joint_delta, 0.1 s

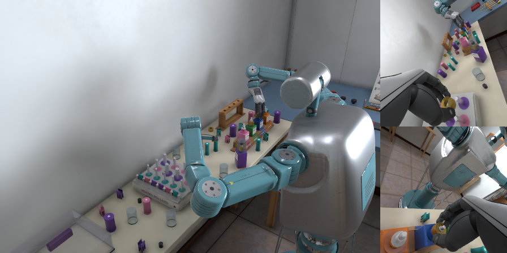R joints 101 55 -79 81 124 -108 -100, 477 -311 926, 0 0 -100, -71 70 0, 19, tips 15 29 124, 24 63 125, 6 63 125. L joints 108 74 -74 121 104 -69 -5, 461 251 992, 0 0 -100, -60 80 0, 19, tips 15 -28 124, 23 -62 125, 6 -62 125. Torso joints 191. Base. Camera -221 1149 1784, 53 -68 -50, -79 -61 -2

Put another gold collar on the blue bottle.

R491562506553511607638485t503525491i497485495m500490496 L500500500500500500500485t503478493i499512495m499509496 B500500500
